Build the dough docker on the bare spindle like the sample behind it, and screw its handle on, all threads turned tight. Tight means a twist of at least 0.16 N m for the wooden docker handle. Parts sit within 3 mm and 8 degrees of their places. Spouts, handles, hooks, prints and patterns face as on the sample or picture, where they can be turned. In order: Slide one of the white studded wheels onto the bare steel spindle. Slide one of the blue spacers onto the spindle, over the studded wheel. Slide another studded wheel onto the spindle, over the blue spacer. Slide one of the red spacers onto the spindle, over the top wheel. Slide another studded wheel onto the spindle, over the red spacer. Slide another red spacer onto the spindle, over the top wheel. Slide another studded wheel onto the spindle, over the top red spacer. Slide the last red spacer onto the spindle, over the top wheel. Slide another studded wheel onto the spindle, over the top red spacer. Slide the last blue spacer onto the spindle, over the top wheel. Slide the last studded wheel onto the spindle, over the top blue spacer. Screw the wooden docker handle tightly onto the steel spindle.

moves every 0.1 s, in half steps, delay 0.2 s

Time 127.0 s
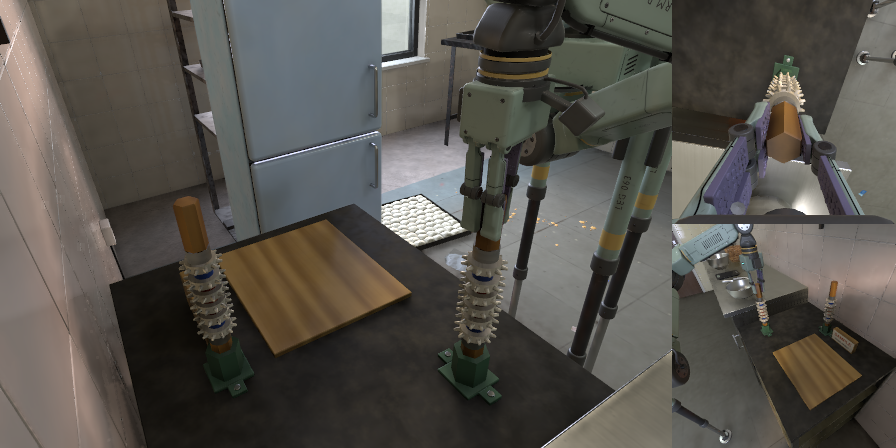C531 R539562359500600500584500554026e618534387

R500502500500608500500
R500502500500608500500e494516489
R499502499500606500500
R500502500499606499500e499496501
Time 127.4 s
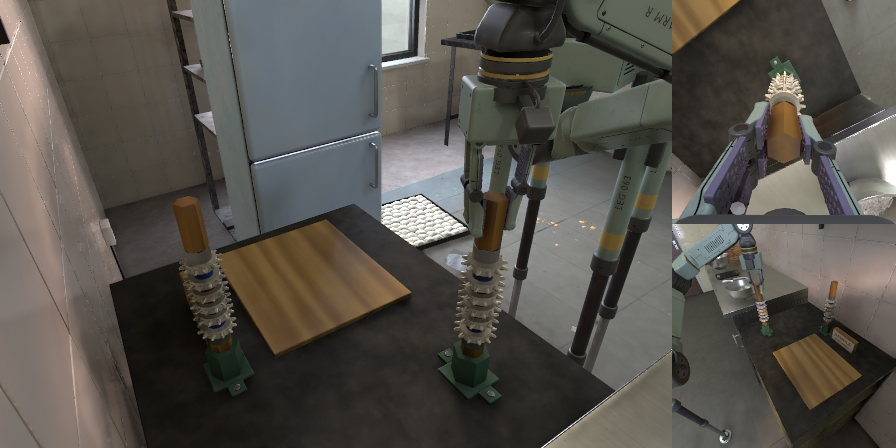C531 R539562359500600500598500479026e617540383

R499502499499606499500
R500502500500606500500e501498501
R499502499500608500500e500498500
R500502500500604500500e501496501
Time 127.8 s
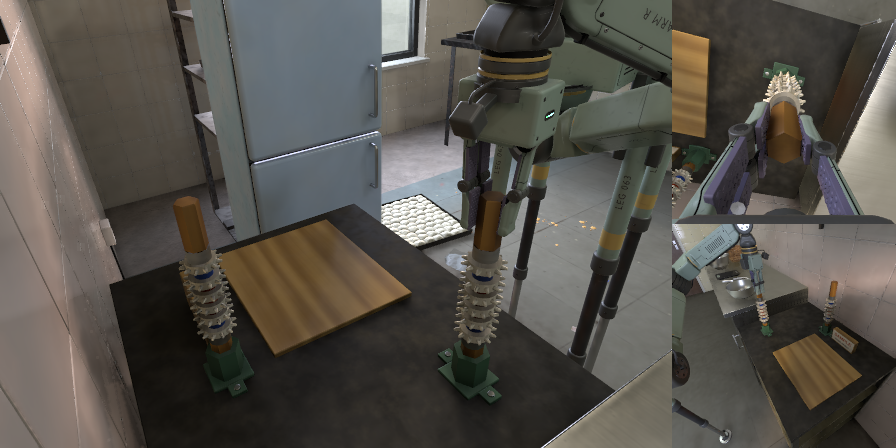C531 R539562359500600500553500415026e617540383

R500502500500606500500e500500500
R500502500500606500500e499496501
R499502499500608500500e500500500
R500502500500606500500e498506496
